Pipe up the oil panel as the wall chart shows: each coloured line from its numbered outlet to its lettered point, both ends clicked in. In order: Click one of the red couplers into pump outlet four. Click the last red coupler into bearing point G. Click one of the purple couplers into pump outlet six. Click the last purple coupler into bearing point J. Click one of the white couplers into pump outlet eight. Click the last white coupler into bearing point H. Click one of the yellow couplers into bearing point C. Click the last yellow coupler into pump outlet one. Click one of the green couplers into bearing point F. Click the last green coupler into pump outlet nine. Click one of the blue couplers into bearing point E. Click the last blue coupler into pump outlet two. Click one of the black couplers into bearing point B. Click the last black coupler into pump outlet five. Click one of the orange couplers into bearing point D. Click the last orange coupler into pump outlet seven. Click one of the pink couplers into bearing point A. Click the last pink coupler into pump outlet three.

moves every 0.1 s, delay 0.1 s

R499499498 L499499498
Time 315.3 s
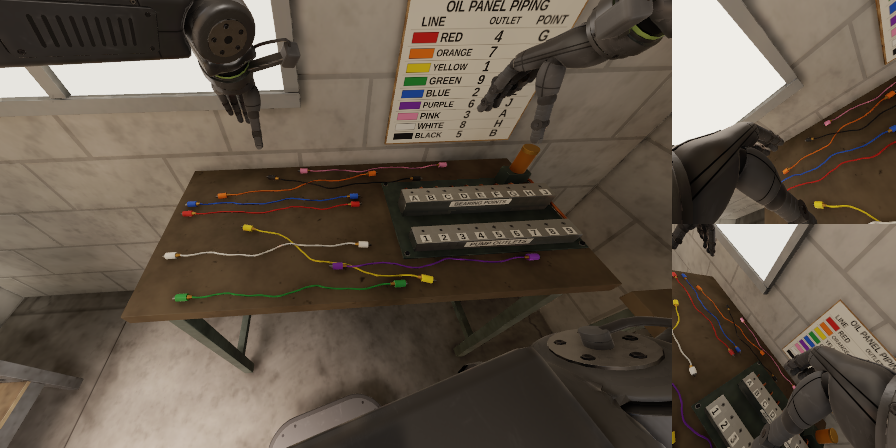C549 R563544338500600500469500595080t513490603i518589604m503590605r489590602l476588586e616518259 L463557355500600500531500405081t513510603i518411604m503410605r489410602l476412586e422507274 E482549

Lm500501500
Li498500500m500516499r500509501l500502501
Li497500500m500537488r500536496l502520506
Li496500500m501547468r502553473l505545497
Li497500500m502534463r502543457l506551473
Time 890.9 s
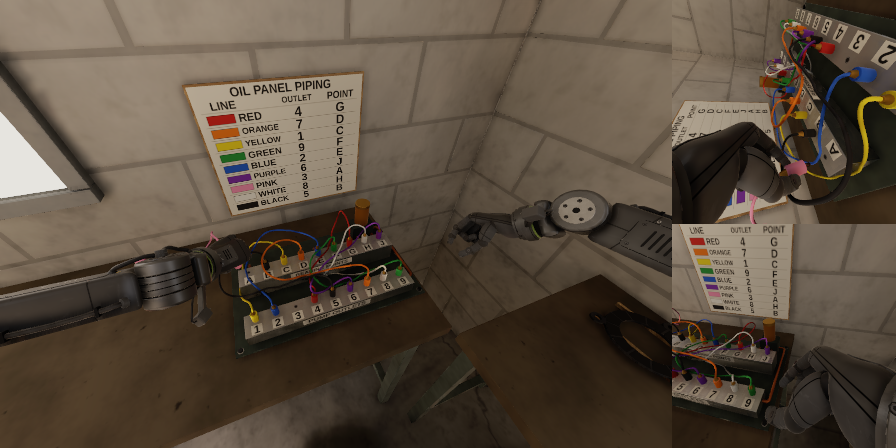C542 R566600341443580480479509597016t513519604i513559605m505536563r492533556l482533550e625556258 L441613341461572558419504441005t515473604i513448605m506463556r492465550l482466546e376566264 E500542

L498514503507507505500
hold
L500503500
hold
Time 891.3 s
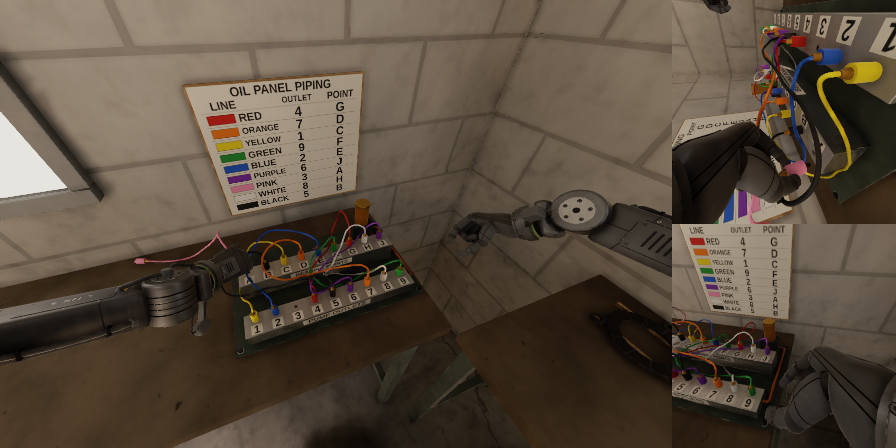C542 R566600341443580480479509597016t513519604i513559605m505536563r492533556l482533550e625556258 L441617342462565566415503448005t515473604i513448605m506463556r492465550l482466546e376568263 E500542

hold
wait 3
L500502500499500502500
L500506501499500503500
L500508502499500504500
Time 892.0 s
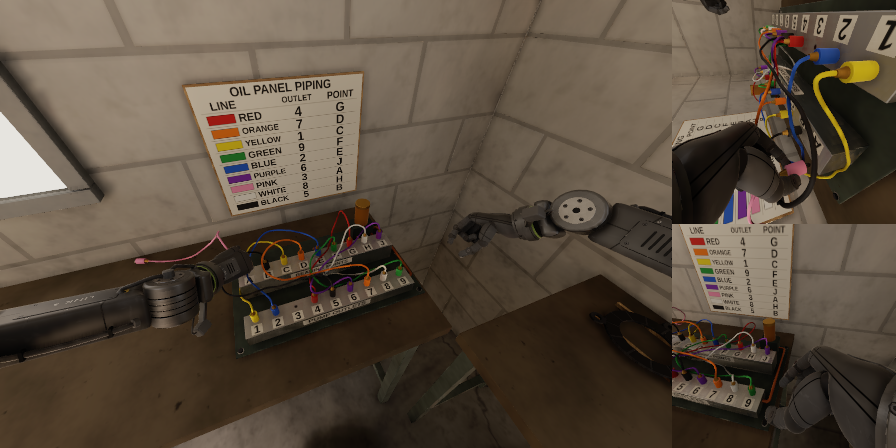C542 R566600341443580480479509597016t513519604i513559605m505536563r492533556l482533550e625556259 L441618343461565565415502448005t515473604i513448605m506463556r492465550l482466546e377568264 E500542

L500507501
L503505502
L507502502
L510501503
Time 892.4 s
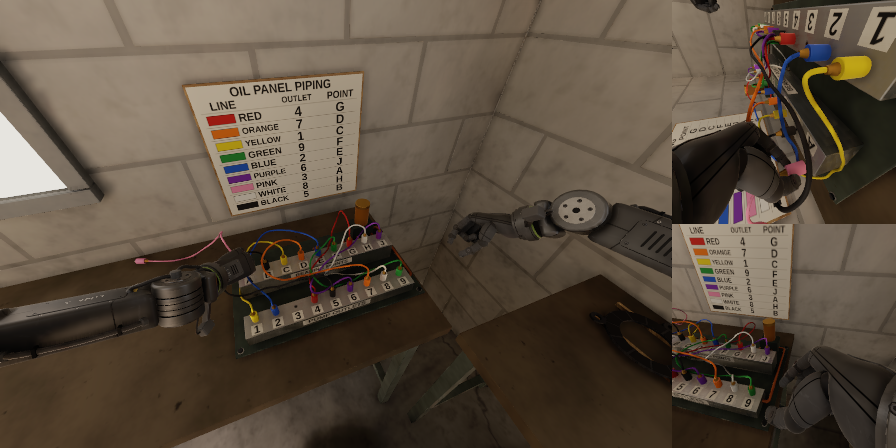C542 R566600341443580480479509597016t513519604i513559605m505536563r492533556l482533550e625556258 L441620343460564565415499448005t515473604i513448605m506463556r492465550l482466546e378569266 E500542

L510500503
L507499502
hold
Lt498497500m500500501
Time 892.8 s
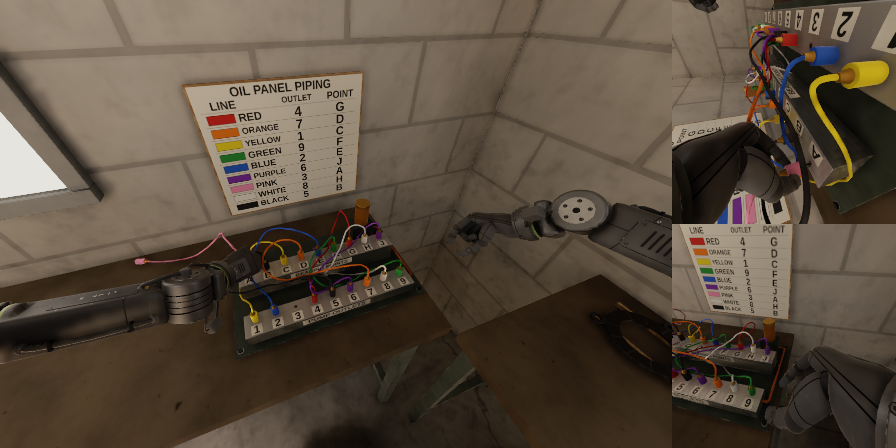C542 R566600341443580480479509597016t513519604i513559605m505536563r492533556l482533550e625556258 L444620345460564565415499448005t515473604i513448605m506463556r492465550l482466546e379570269 E500542

hold
hold
hold
L500500499t499496499i501505499
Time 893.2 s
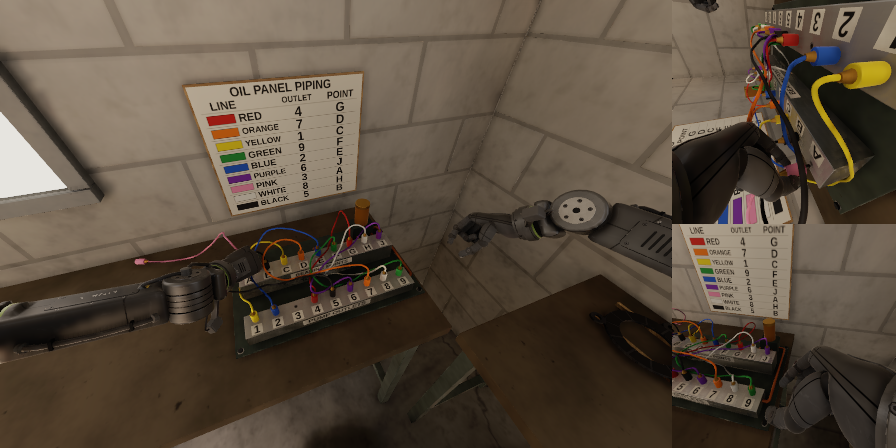C542 R566600341443580480479509597016t513519604i513559605m505536563r492533556l482533550e625556258 L444620345460564565415499448006t514474605i513448605m506463557r492465550l482466546e379570269 E500542

hold
hold
hold
L500499499497500498500
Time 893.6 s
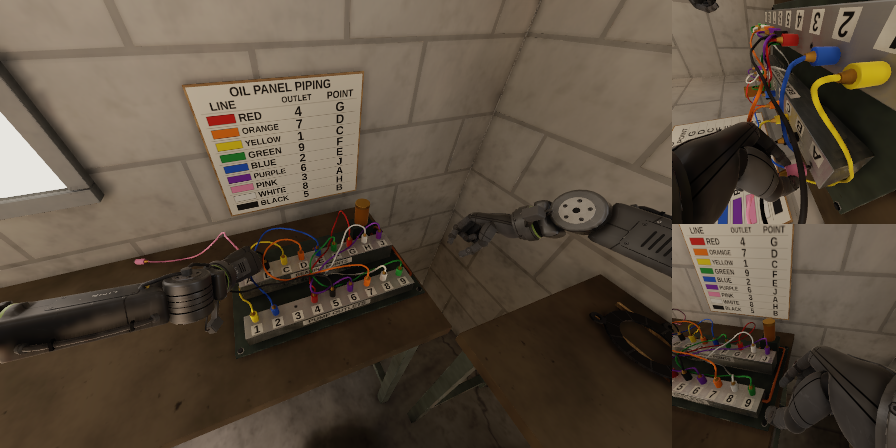C542 R566600341443580480479509597016t513519604i513559605m505536563r492533556l482533550e625556258 L444620345460564565415499448005t513473605i513449605m506463557r492465550l482466546e379570269 E500542

L501499499496500497500t500495498i501506498
L500500499496500497500
L500501499
L499502500t500494499m500500499
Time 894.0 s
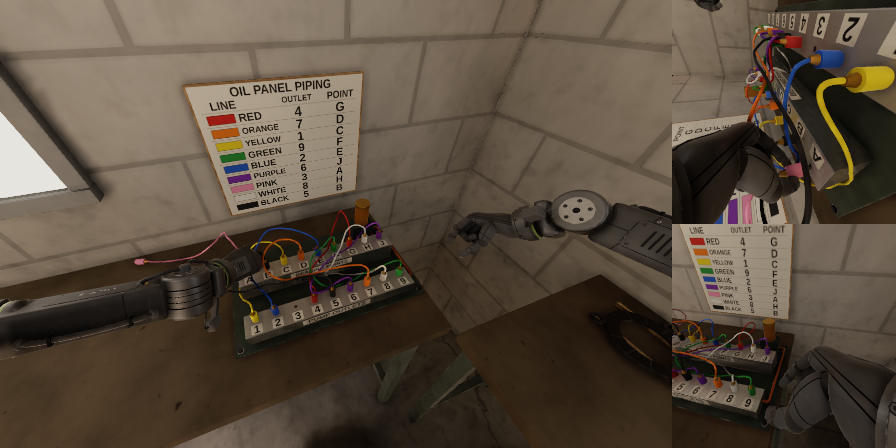C542 R566600341443580480479509597016t513519604i513559605m505536563r492533556l482533550e625556258 L445621344462568562415500448005t513474604i514449605m506463557r492465550l482466546e379569269 E500542

L499503500499500499500
L499502500494500496500e501494503
L499500500487500492500
L498499501482500489500
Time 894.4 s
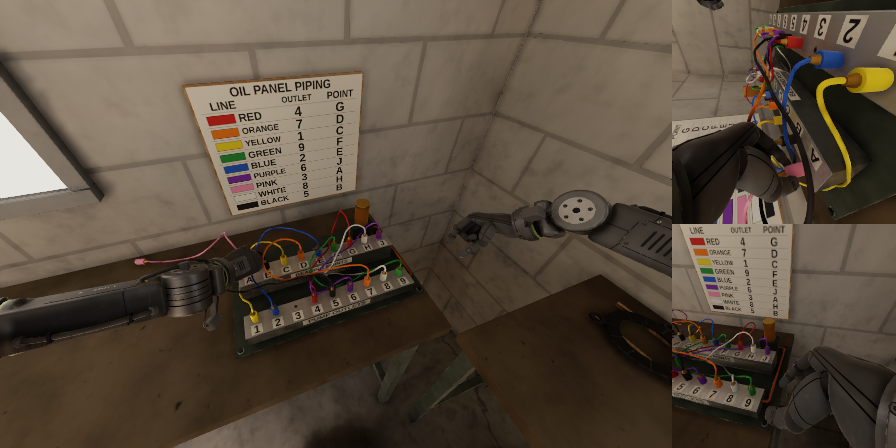C542 R566600341443580480479509597016t513519604i513559605m505536563r492533556l482533550e625556259 L445621345464573558415500448005t512473604i513449605m506463556r492465550l482466546e379568269 E500542

L498498501480500488500
L498498501480500488500
L498498501480500488500
L498499501480500487500
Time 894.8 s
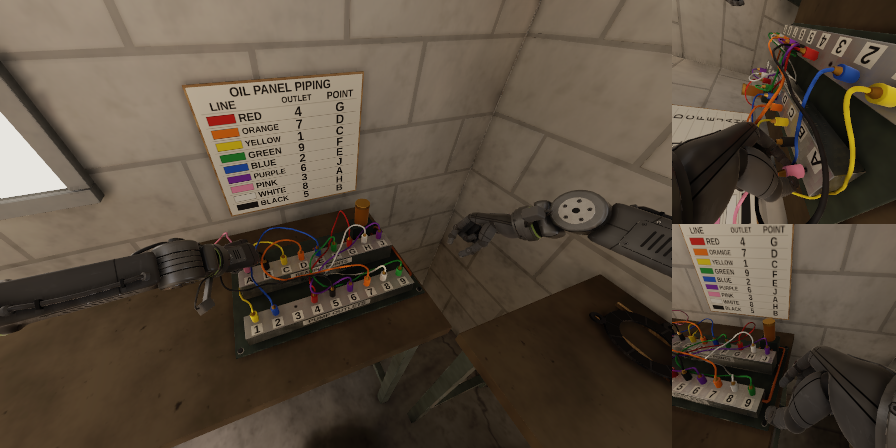C542 R566600341443580480479509597016t513519604i513559605m505536563r492533556l482533550e625556258 L444621345475588539415499448005t512473604i513449605m506463556r492465550l482466546e379563270 E500542

L499498502482500488500
L499498501487500491500
L500499500
hold
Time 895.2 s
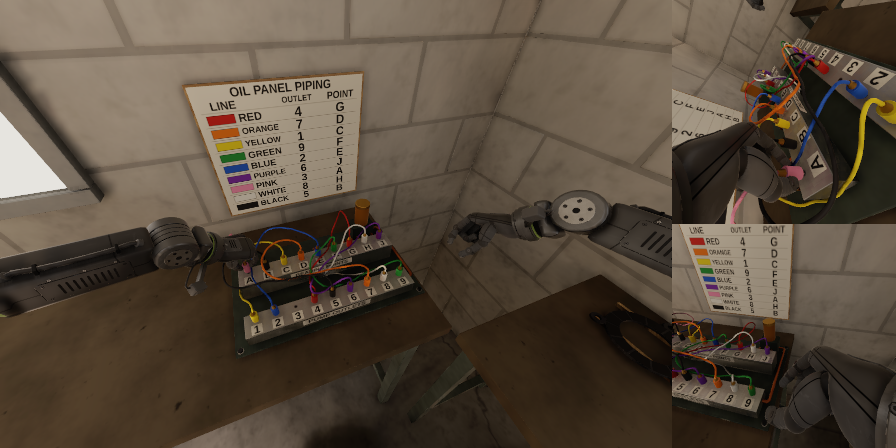C542 R566600341443580480479509597016t513519604i513559605m505536563r492533556l482533550e625556258 L444621345485596525415500448005t512474604i514449605m506463556r492465550l482466546e380562272 E500542

hold
hold
hold
hold
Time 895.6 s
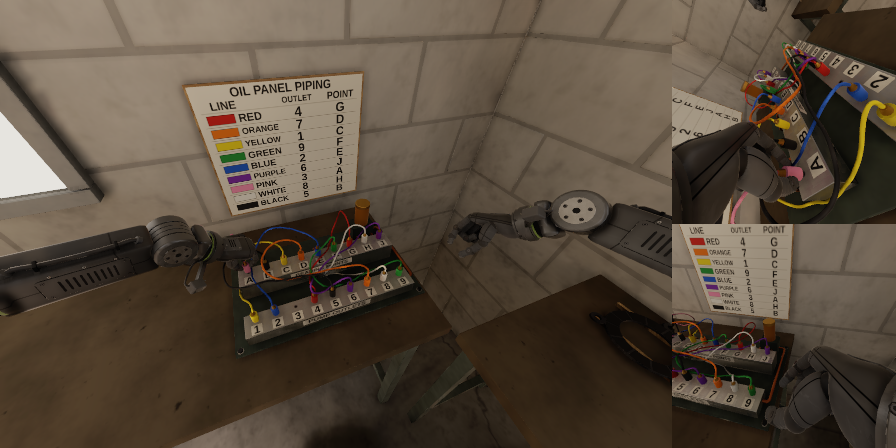C542 R566600341443580480479509597016t513519604i513559605m505536563r492533556l482533550e625556258 L444621345486596524415500448005t512473604i514449605m506463556r492465550l482466546e380562272 E500542

hold
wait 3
L501500499t502491498i501509498r500499499l500499499
L501500499499500501500t502490497m500500498r500499498
L501501499i501509497l501499498
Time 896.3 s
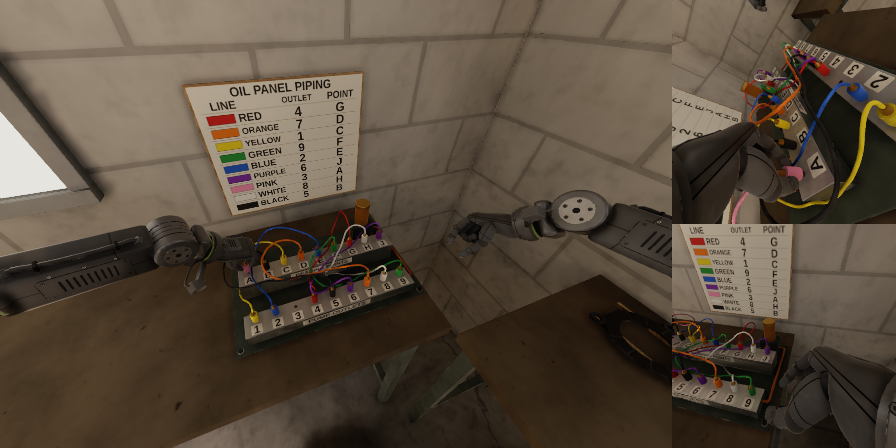C542 R566600341443580480479509597016t513519604i513559605m505536563r492533556l482533550e625556258 L445621345485596524415500448005t512473605i513450605m506463556r492465550l482466545e380562272 E500542

L500503499t502489496i502511496m500500498r500499498l500499498
L500504498t502487496i502513496m500499498
L499506498t502484495i502514495
L498507498t503482494i503516493
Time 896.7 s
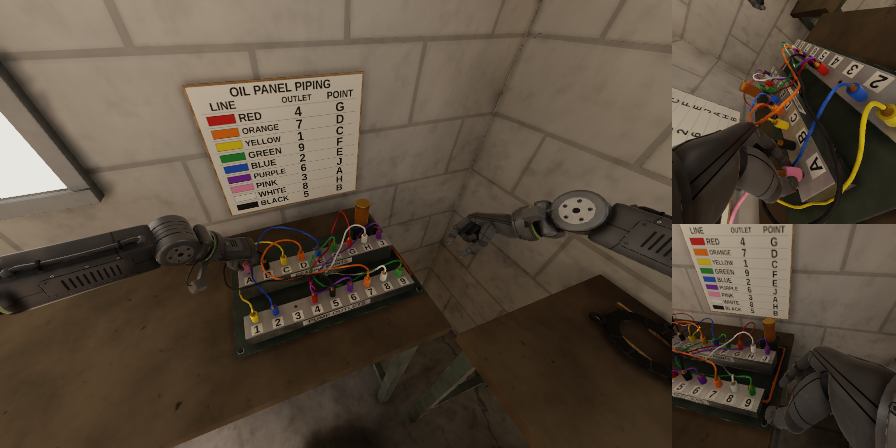C542 R566600341443580480479509597016t513519604i513559605m505536563r492533556l482533550e625556258 L445622345485596523415499448004t511473604i514450605m506463554r492464548l482465543e380562273 E500542

L498507498t503481493i503518492
L498507498t504479492i503520491
hold
hold
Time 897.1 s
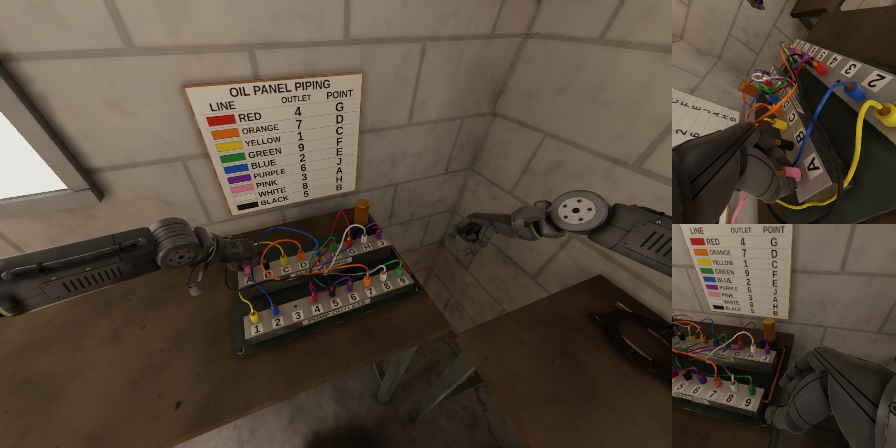C542 R566600341443580480479509597016t513519604i513559605m505536563r492533556l482533550e625556259 L445623345485596523415499448004t509472604i514451605m506462553r492464547l481465543e380562273 E500542

hold
hold
hold
hold
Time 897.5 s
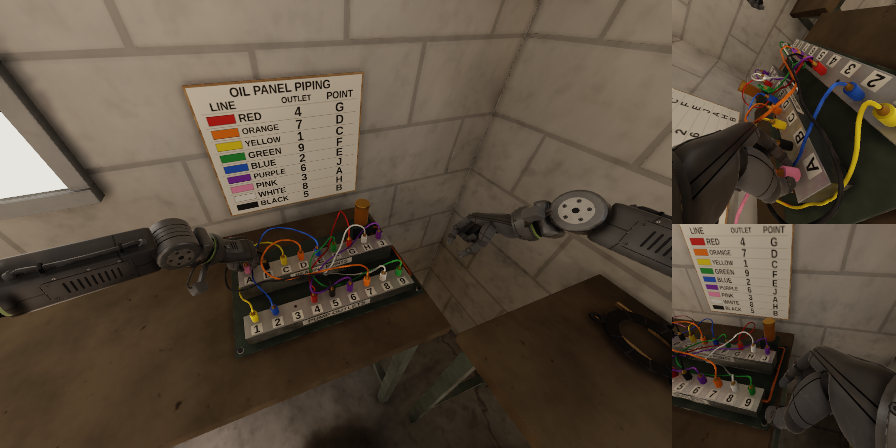C542 R566600341443580480479509597016t513519604i513559605m505536563r492533556l482533550e625556259 L445623345485596523415499448003t509472604i515451605m506462553r492464547l481465543e380562273 E500542

L498501499t506482494i501517493m500500501
L499498499t505490498i500509497m500501504r500502502l501502502
Lt505500500i499499500m500503506r500502506l501502505
Lt504503500i499495500m500502506r500502507l501502506
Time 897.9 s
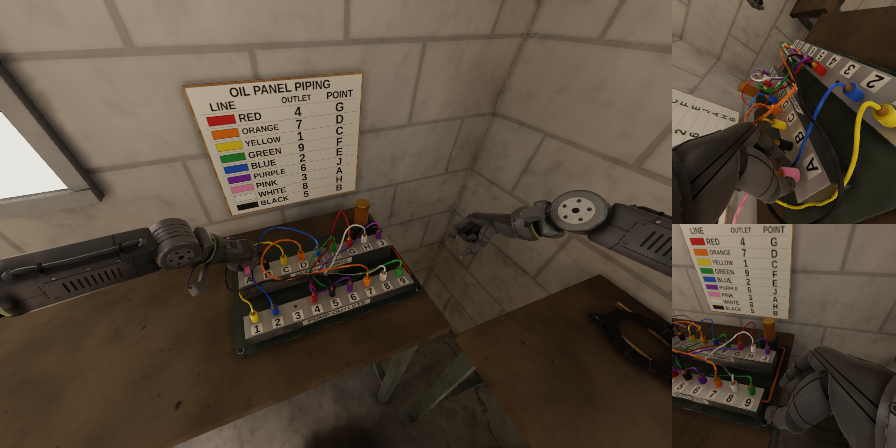C542 R566600341443580480479509597016t513519604i513559605m505536563r492533556l482533550e625556259 L445623345485596523415499448004t509473604i513450605m506463555r492465548l482466544e380562273 E500542

L498499500502500501500t504503500m499500506r500501506
L498500500504500501500i499496500r500500505
L497501500505500502500i500499500m499499504l500500501
L497501500505500502500t499500500m500499503
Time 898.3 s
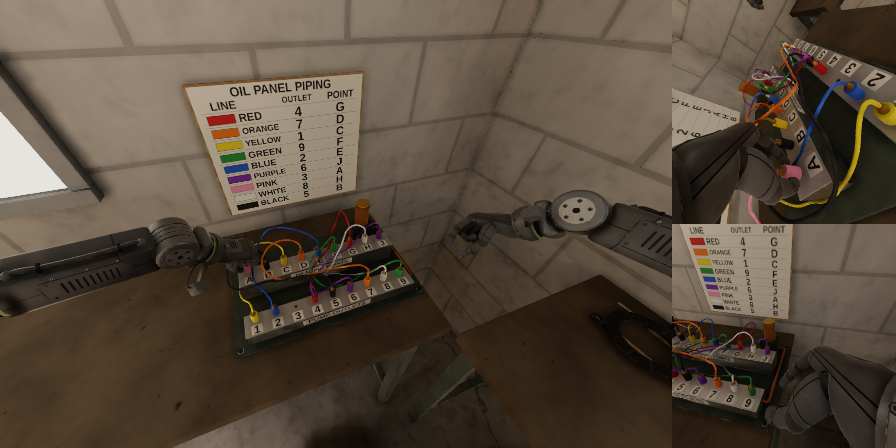C542 R566600341443580480479509597016t513519604i513559605m505536563r492533556l482533550e625556258 L444622345484596524415499448009t513476604i513445605m505464561r492467555l482467549e380562272 E500542

Lt499500500i500501500
L498501500502500501500
Li500502500r499500500
hold
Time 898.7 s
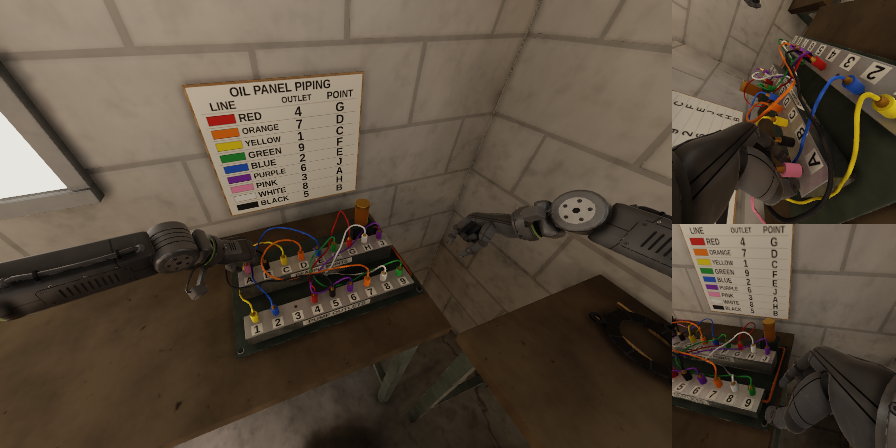C542 R566600341443580480479509597016t513519604i513559605m505536563r492533556l482533550e625556258 L444622345482594529415500448010t512476604i513444605m505463563r492466557l482467550e379562271 E500542

hold
Li500503499
L500500499r500500499
L501499500
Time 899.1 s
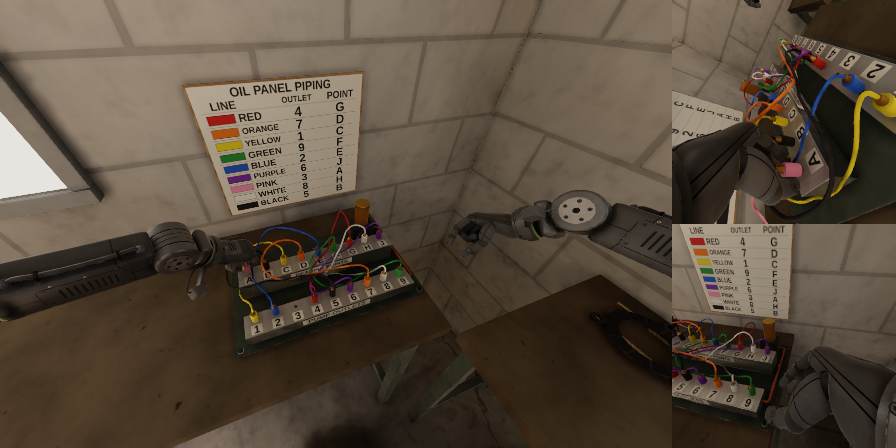C542 R566600341443580480479509597016t513519604i513559605m505536563r492533556l482533550e625556258 L444622345482594529415500448009t512476604i512445605m505463563r491466557l482467550e379562271 E500542

L501497501i500503500e501496503
L501497501r501500499
hold
Lm500499500
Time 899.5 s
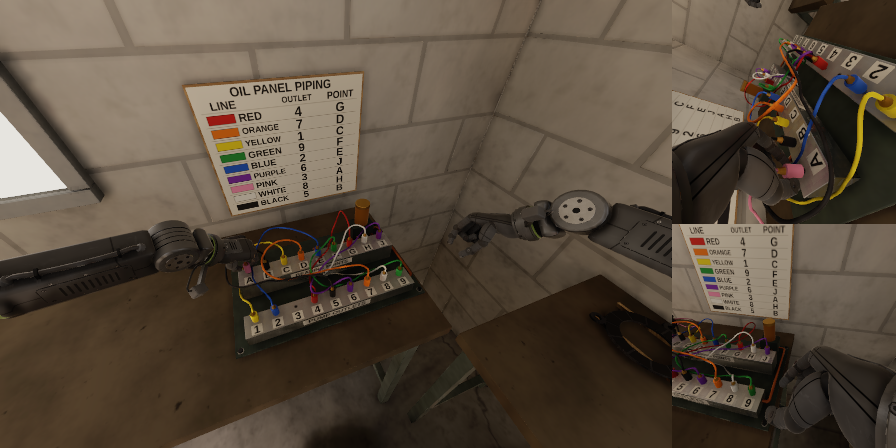C542 R566600341443580480479509597016t513519604i513559605m505536563r492533556l482533550e625556258 L444622345482594529415500448009t512476604i513446606m505463563r492466556l482467550e380562272 E500542

Lm500500499
hold
hold
hold
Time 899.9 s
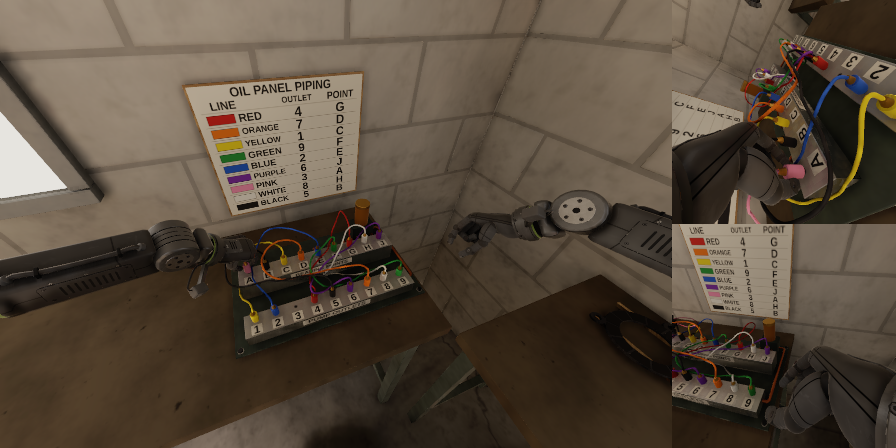C542 R566600341443580480479509597016t513519604i513559605m505536563r492533556l482533550e625556258 L444622346482594529415500448009t512476604i513447606m505463563r492466555l482467550e380561272 E500542

hold
Lt500496500
hold
Lt500496500
Lt500499500i500503500
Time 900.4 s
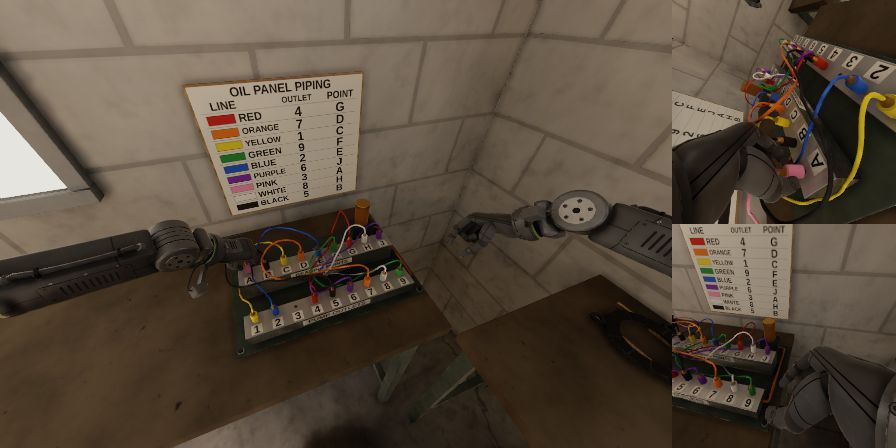C542 R566600341443580480479509597016t513519604i513559605m505536563r492533556l482533550e625556258 L444622346482594529415500448006t512473604i513447606m505463563r492466555l482467550e380561272 E500542

Lt501492497i502510497m500500499r500500499l500500499
Lt502485495i503517494m500500497r500500497l500500498
Lt502482494i503519493l501500498
Lm500500497r500500498l501500498
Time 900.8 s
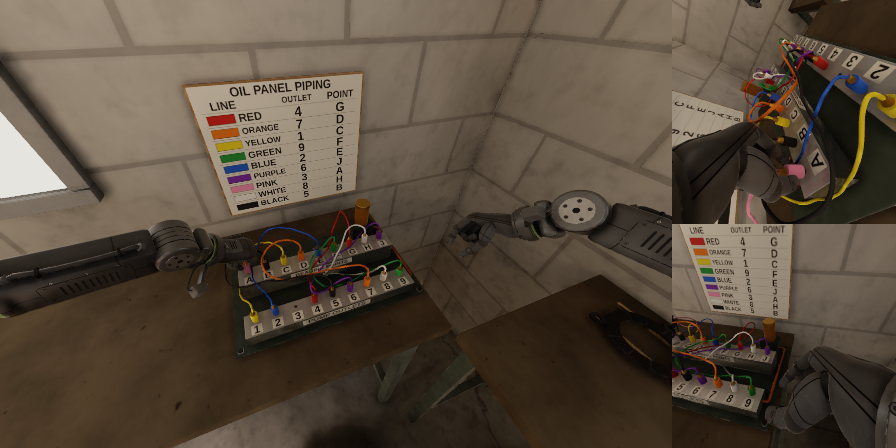C542 R566600341443580480479509597016t513519604i513559605m505536563r492533556l482533550e625556258 L444622346482594529415500448004t513472604i513449605m505463560r492466553l482467548e380561272 E500542

Lm500500497r500500498l501500498
Lr500500498l500500498
Lt502482494m500500497r500500498l500500498
hold
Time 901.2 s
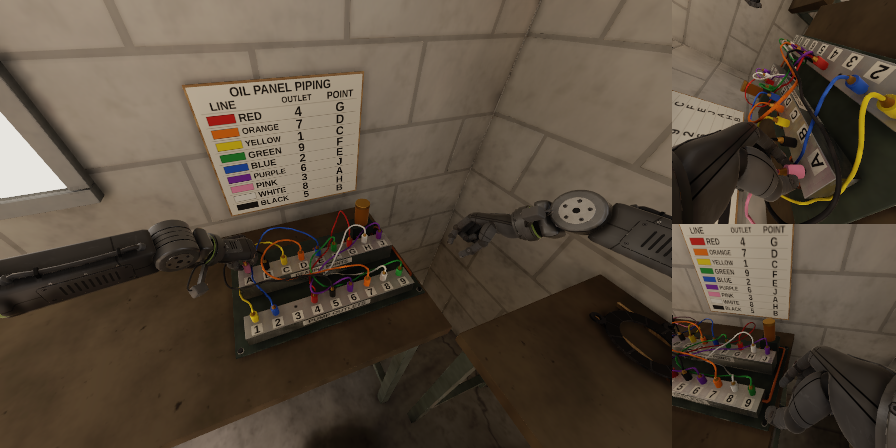C542 R566600341443580480479509597016t513519604i513559605m505536563r492533556l482533550e625556258 L444622346482594529415500448004t513472604i513449605m505463556r492466550l482467546e380561272 E500542

Li504518493m500500498r499500498l500500498
Lt502482493m500500498l500499498
hold
Li497519492m500500498r500499499
hold
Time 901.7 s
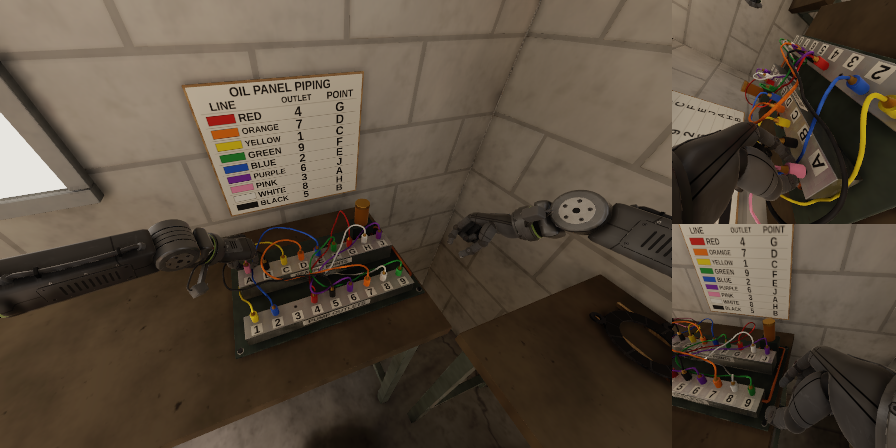C542 R566600341443580480479509597016t513519604i513559605m505536563r492533556l482533550e625556258 L444622346482594529415500448002t511471604i521450606m505463554r491466549l482466544e380561272 E500542

hold
hold
Lm500499499r500499499l500499499
hold
